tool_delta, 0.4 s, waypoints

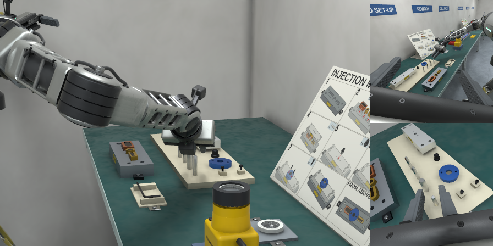R 22 387 1346, 14 57 81, 98 0 -17, 27. L -411 152 1713, 75 7 -65, -63 35 -69, 110. Base. Camera 471, 0 24 97, 100 0 0

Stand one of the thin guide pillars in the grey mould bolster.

R479500515500500500500 L500500500 B500500500
